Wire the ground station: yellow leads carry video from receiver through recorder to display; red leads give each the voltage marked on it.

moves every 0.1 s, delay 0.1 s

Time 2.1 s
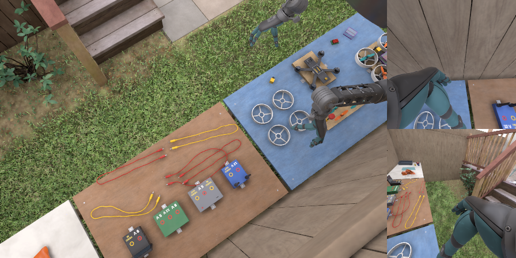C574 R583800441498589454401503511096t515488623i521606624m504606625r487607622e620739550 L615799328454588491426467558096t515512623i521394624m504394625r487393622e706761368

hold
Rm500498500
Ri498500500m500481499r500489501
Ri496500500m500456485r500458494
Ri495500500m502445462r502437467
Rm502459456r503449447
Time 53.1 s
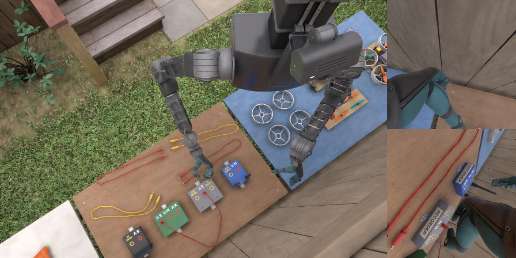C574 R506863290477533409593535490010t517529606i517565608m507544574r490540566e465788404 L601840288442578475422456543096t515512623i521394624m504394625r487393622e665805383

R491495506507496530500e458469443
R491497505509495530500
R493497505510493529500
R494497502511491528500
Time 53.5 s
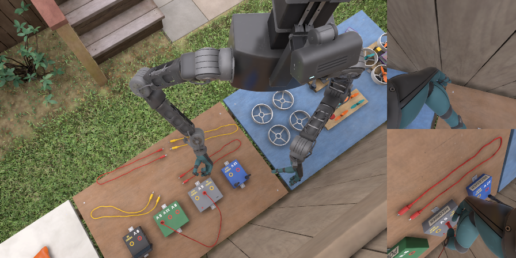C574 R503860292470531410569572501010t517529606i517565608m507544574r490540566e446776383 L601840288442578475421456543096t515512623i521394624m504394625r487393622e664805383

R495498501512491528500
R495498500513490527500
R495498499514489525500
R495498498515489524500
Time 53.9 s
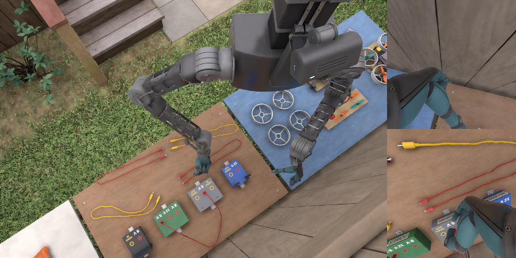C574 R500859292469535411534591524010t517529606i517565608m506544574r490540566e445775372 L601840288442578475421456543096t515512623i521394624m504394625r487393622e664805383

R495498498516489524500
R495499498518488523500
R495500497519488521500
R494501497520488520500
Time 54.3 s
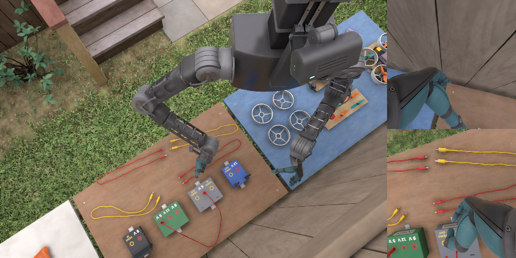C574 R498859291471546416497587549010t517529606i517565608m507544574r490540566e449778364 L601840288442578475421456543096t515512623i521394624m504394625r487393622e664805383

R495502497521487519500
R494503497523487517500
R494504496524488516500
R494505496524489515500
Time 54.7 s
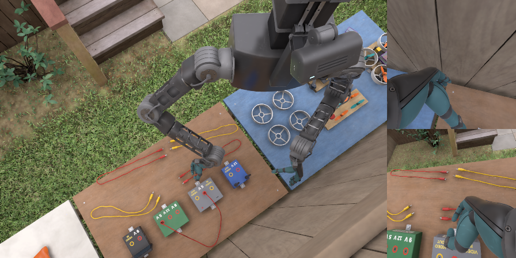C574 R496861291471564429466563570010t517529606i517565608m506544574r490540566e454781355 L601840288442578475421456543096t515512623i521394624m504394625r487393622e664805383

R495506496525489513500
R494509496526489511500
R494511496526490510500
R495514497524491508500
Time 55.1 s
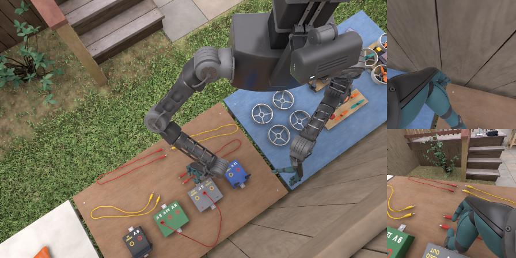C574 R493864290469579448447531579010t517529606i517565608m506544574r490540566e461784345 L601840288442578475421456543096t515512623i521394624m504394625r487393622e664805383

R496516497520493506500e520501477
R496518497514496504500e516497478
R496517496507498502500e512497483
R497515498e508500491
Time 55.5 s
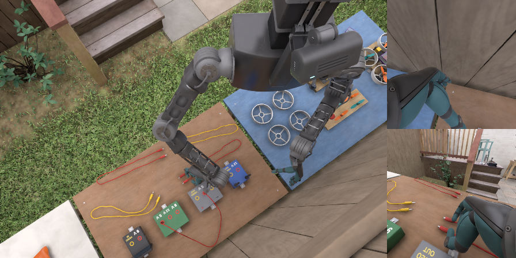C574 R491872289465589470437501578010t517529606i517565608m506544574r490540566e469785336 L601840288442578475421456543096t515512623i521394624m504394625r487393622e664805383

R498511500501500500500
R499507499
R500505499
hold
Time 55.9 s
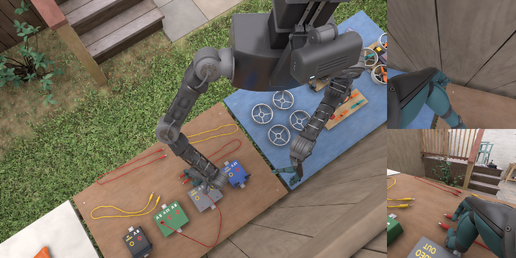C574 R490876289465589471437500577010t517529606i517565608m506544574r490540566e472785334 L601840288442578475421456543096t515512623i521394624m504394625r487393622e664805383

R500501500
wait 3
R497502500
R493504499500501500500
R490507499
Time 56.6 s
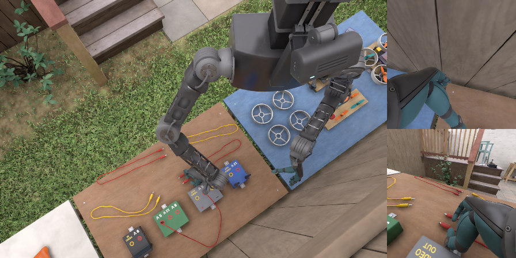C574 R490877289465589471437500577010t517530606i517565608m506544574r490540566e472785334 L601840288442578475421456543096t515512623i521394624m504394625r487393622e664805383

R491509499500502500500
R494511500
R497512500
R499511500
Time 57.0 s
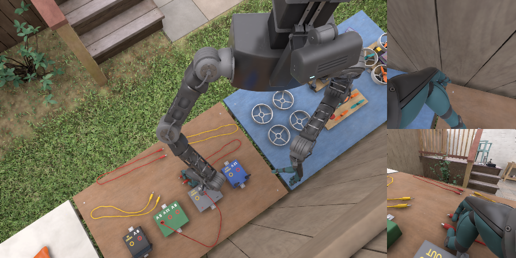C574 R486881288464589472438500579010t517530606i517565608m507544574r490540566e473786334 L601840288442578475421456543096t515512623i521394624m504394625r487393622e664805383

R500509500
R500509501
R499509503
Ri499503502
